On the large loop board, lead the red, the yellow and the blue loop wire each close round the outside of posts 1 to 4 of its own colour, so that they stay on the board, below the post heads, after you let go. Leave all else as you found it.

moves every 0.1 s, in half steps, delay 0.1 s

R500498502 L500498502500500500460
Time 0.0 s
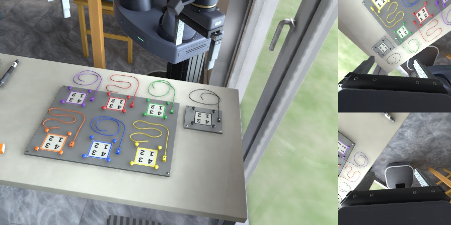C546 R425618471500600500438500578110e440545546 L526608407500600500438500578110e549536481

L493508493500506500460
L478526476500514500460
L466542459500520500500
L458552450498522500460
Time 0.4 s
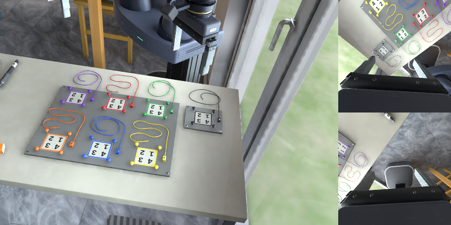C546 R424618471500600500438500578110e440545546 L522613402500600501445499583092e546538474

L453558445498522500460
L449562441500522500460
L448564437500522500460
L448566437498522502464
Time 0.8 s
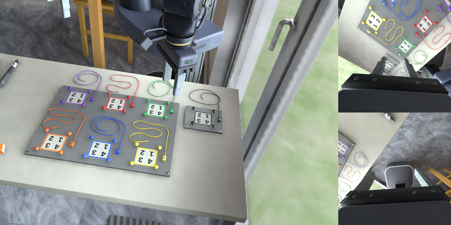C546 R424618471500600500438500578110e440545546 L513625391500600501457499590041e541543463

L449564439498522502500
L453558443498520500500
L457552448498520500500
L462544456498520500500
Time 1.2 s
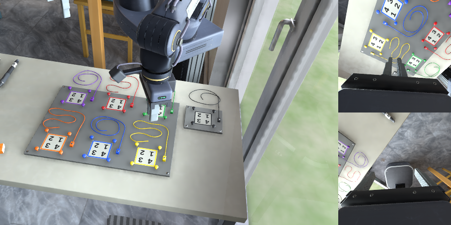C546 R424618471500600500438500578110e440545546 L502638378500600501472499596012e533554447

L475530470498516500500
hold
L500498500498502502500
hold
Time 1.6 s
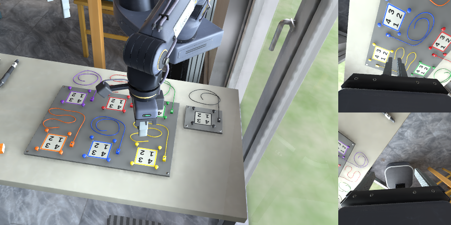C546 R424618471500600500438500578110e440545546 L498644372500600500481500598012e528561440

hold
L504510504500502500500
L509530507500504500500
L511540507500506500500
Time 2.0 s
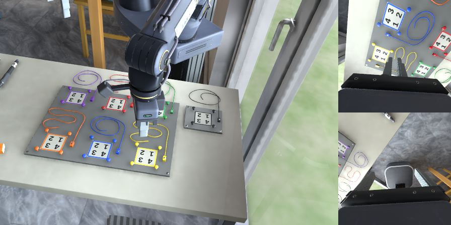C546 R424618471500600500438500578110e440545546 L498646372500600500482500598012e529561441

L508536505
L504526502
L502520502
L502512502
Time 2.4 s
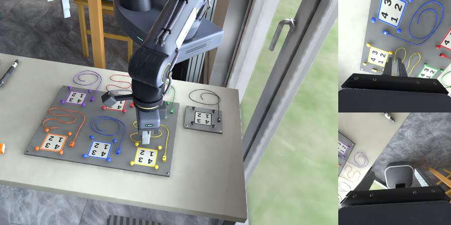C546 R424618471500600500438500578110e440545546 L499653373500600500484500599012e529563439

L500508502
L500504502
hold
hold
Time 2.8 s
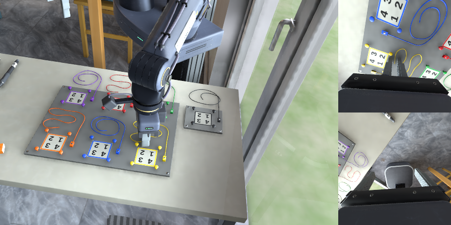C546 R424618471500600500438500578110e440545546 L500655373500600500484500599012e529564438

L500502502
hold
L500504502
hold
hold
L500504502500500500497
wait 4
L502504502500500500497
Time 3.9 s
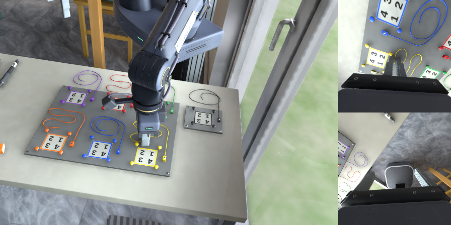C546 R424618471500600500438500578110e440545546 L499655373500600500484500599009e529564438

hold
L502504502500500500497
hold
L500504502
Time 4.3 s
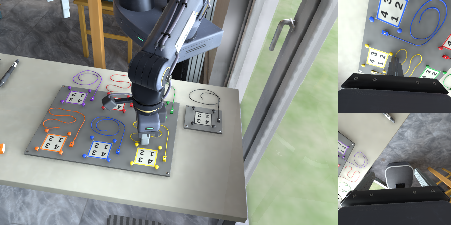C546 R424618471500600500438500578110e440545546 L500655373500600500484500599000e529564438

hold
hold
L500502504500502500500
L495496506500518500500
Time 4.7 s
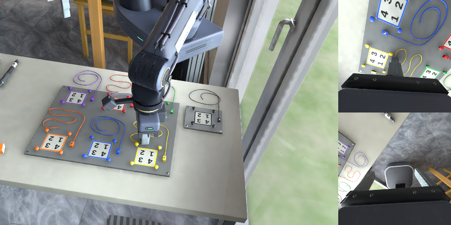C546 R425618471500600500438500578110e440545546 L500655373500600500484500599000e529564438

L489490507500542500500
L479488512500572500500
L471490513500596500500
L463496505500606500500
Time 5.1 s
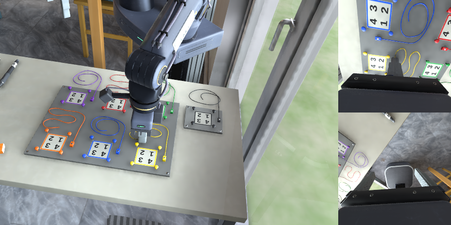C546 R424618471500600500438500578110e440545546 L497654374500600500514500599000e530564438

L463502491500610500500
L472502473500610500500
L484500460500606502500
L490498451500602502500
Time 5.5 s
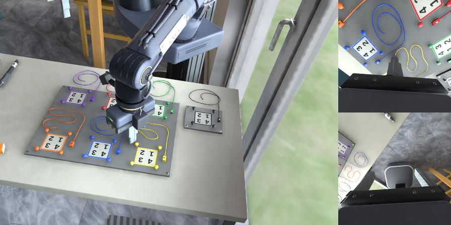C546 R424618471500600500438500578110e440545546 L490654372501600500580499560000e529569435

L493498445498586500500
L493498443498526500500
L493498445498464500500
L499498446494422503500
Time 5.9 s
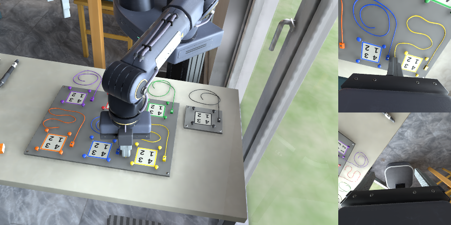C546 R424618471500600500438500578110e440545546 L488654360500600500599500511000e524581429

L507496448489400505500
L528494458491392505500
L543496472493390507500
L556496485497390506500
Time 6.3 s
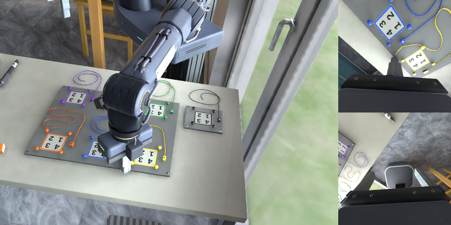C546 R424618471500600500438500578110e440545547 L490654349499600496571504570000e518592426

L563496494502390504500
L562498498504392504500
L564498498504392504500
L560498508506390505500
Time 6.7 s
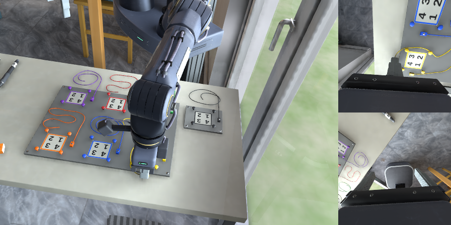C546 R424618471500600500438500578110e440545547 L503654346499600495499505600000e523591425

L557498517508388503500
L547498532506390501500e537462511
L536498546504392500500
L525496561502398500500
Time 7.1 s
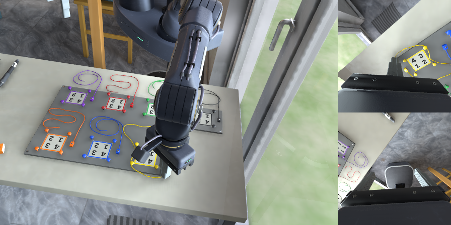C546 R424618470500600500438500578110e440545546 L514654349500600499427501568000e530586426

L514496566502408500500
L508496547500442500500
L502498518500480500500
hold
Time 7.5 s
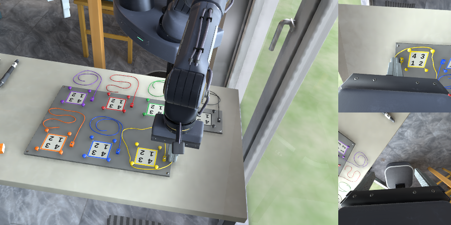C546 R424618471500600500438500578110e440545546 L518654360500600500401500513000e535571433

hold
hold
L500498502500500500500
L500498502
hold
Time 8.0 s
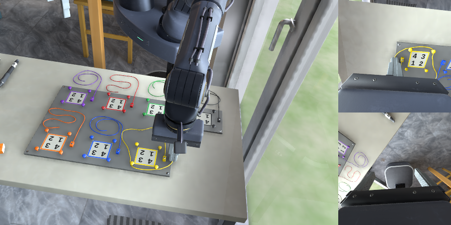C546 R424618471500600500438500578110e440545546 L518654360500600500401500512000e535571433

hold
L504498541
L509498579
L511494597
L511496599
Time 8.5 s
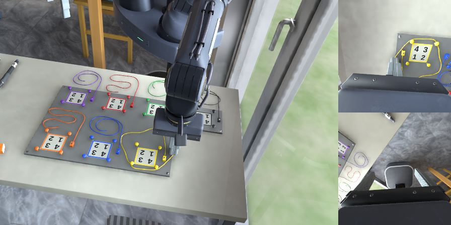C546 R424618471500600500438500578110e440545546 L519654368500600500401500512000e537565438

L511498597
L513498600
L513498598
L511498593
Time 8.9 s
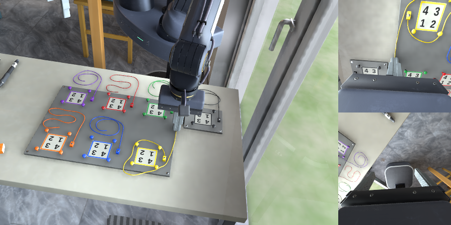C546 R424618471500600500438500578110e440545546 L521654388500600500401500512000e542552451

L508498569
L504498543
L502498522
L503498516
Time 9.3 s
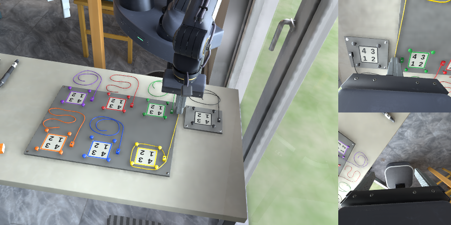C546 R424618471500600500438500578110e440545546 L523654403500600499401500512000e544545460

L501498512
hold
hold
hold
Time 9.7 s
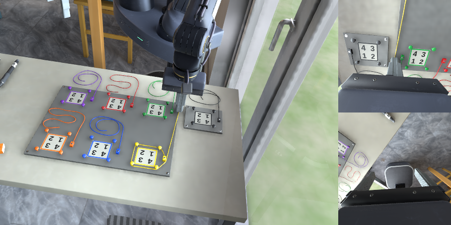C546 R424618471500600500438500578110e440545546 L523654404500600499401500511000e544544461

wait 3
L496482502502462500500
L486468495502422500500
L467466493502406500500
L447474489500404500500
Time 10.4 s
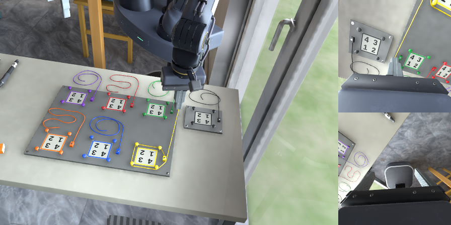C546 R425618471500600500438500578110e440545546 L521650403500600500403500476000e544544462

L437486484500404500500
L432494480498406500500e468514475
L436502472498406500500
L439508466498406500500
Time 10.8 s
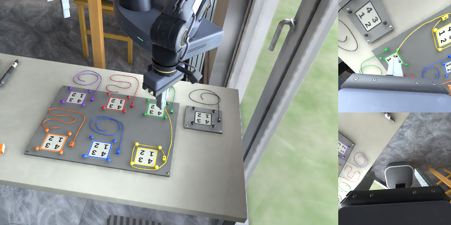C546 R424618471500600500438500578110e440545546 L507648399500600500441500419000e537545459

L442516458500402500500
L448520455500404500500
L456522450498406500500
L462520450498410500500
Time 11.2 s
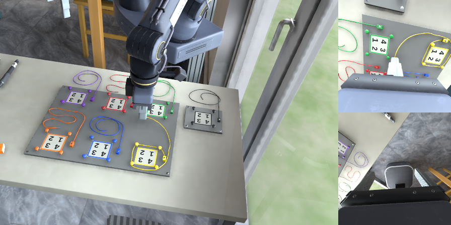C546 R424618471500600500438500578110e440545546 L496652390500600501507501400000e526551451

L477512468498442502500
hold
R502498504
hold
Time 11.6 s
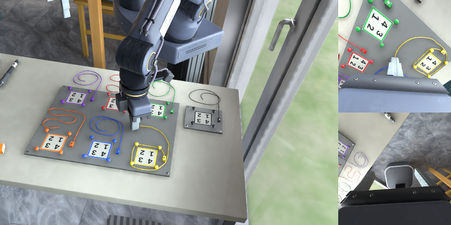C546 R425618471500600500438500578110e440545546 L492654384500600500540500409000e519556447

hold
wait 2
L502496504
hold
hold
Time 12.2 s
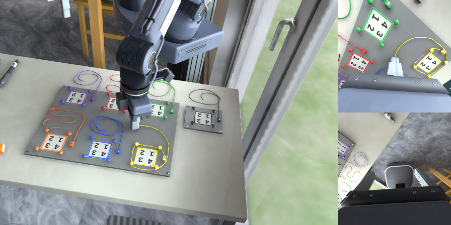C546 R425618471500600500438500578110e440545546 L492654384500600500540500408000e519556447

hold
L500498504500500500512
hold
L500498502
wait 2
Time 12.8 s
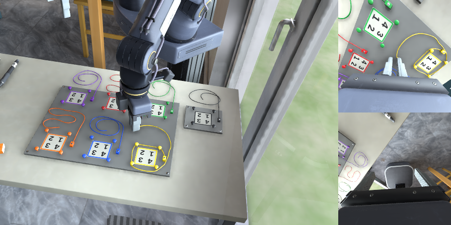C546 R425618471500600500438500578110e440545546 L492654384500600500540500408012e519556447

hold
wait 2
L500478502
L500462502
L500468502
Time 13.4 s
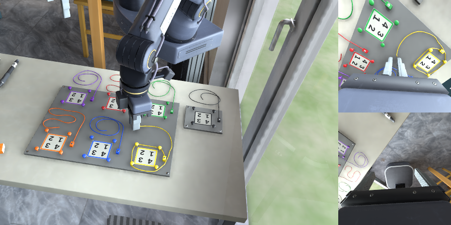C546 R425618471500600500438500578110e440545546 L492651384500600500540500408012e519555447

L502488504
hold
hold
L488494501500538500500
L476492502500578500500
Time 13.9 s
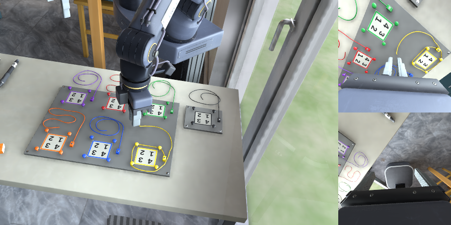C546 R425618471500600500438500578110e440545546 L492649385500600500540500408012e520554449

L466492503500594498500
L460490502500596500500e501512486
L458488502500596500500e501514484
L456486502500598500500
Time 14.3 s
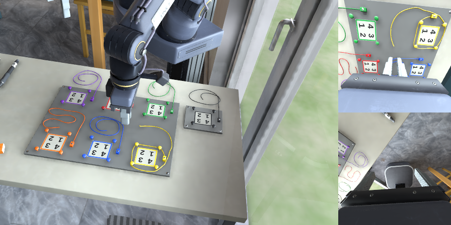C546 R424618471500600500438500578110e440545546 L485648385500600500479500402012e520556447

L453488504500598500500
L453486504500596500500
L455488504500598500500
L458488502500598502500
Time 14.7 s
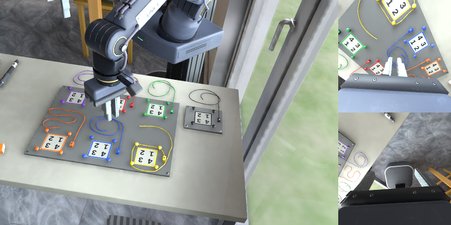C546 R425618471500600500438500578110e440545546 L476645385500600500421501439012e519559444

L464490503500596500500
L472492503500590500500
L484494503500556500500
hold
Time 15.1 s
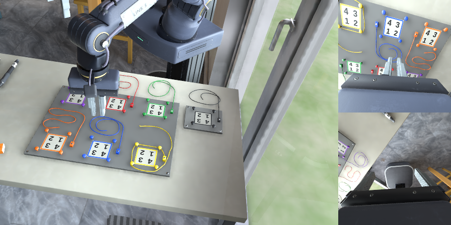C546 R424618471500600500438500578110e440545546 L467644385500600500400500505012e517562441

hold
L500498504
L500502504
L499520508
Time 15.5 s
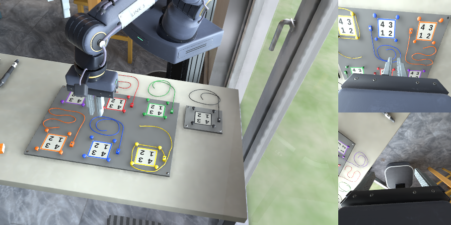C546 R425618471500600500438500578110e440545546 L467644385500600500401500514012e517562441

L501538512
L501542512
L501534508
L502526504e503514490
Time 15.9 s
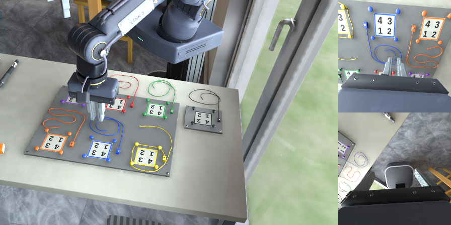C546 R425618471500600500438500578110e440545546 L467651386500600500401500514012e516563440

L500516502
L500510502
L500504502
hold
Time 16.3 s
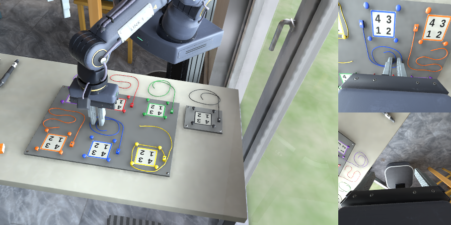C546 R425618471500600500438500578110e440545546 L467655386500600500401500514012e517565439

hold
L500500502500500500497
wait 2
L502500502500500500497
hold
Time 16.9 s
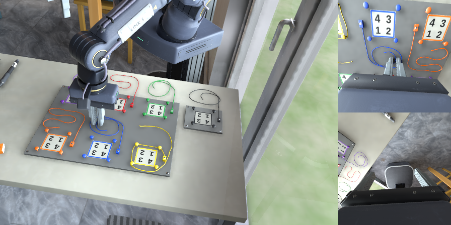C546 R425618471500600500438500578110e440545546 L467655386500600500401500514008e517565439

hold
hold
hold
L502478500498526500500
L500456498498552500500
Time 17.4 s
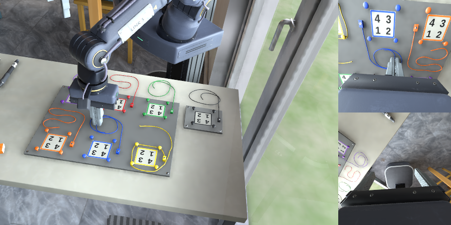C546 R424618471500600500438500578110e440545546 L467655386500600500401500515001e517565439

L498430496500562500500
L498418496500562500500
L499410494500562500500
L499412494500562500500
